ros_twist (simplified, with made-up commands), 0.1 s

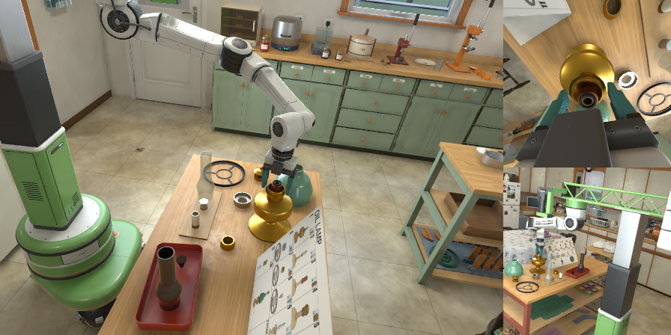R 875 -229 185, 0 0 -100, -95 32 0, 74. Base. Camera 782 -1097 840, 0 83 -56, 99 6 9

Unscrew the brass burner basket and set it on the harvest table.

twist: {linear: {x: 0.000, y: 0.000, z: 0.000}, angular: {x: 0.00, y: 0.00, z: 0.00}}
gripper: {position: 0.051}
cmd_vel: {linear: {x: 0.000, y: 0.000}, angular: {z: 0.00}}
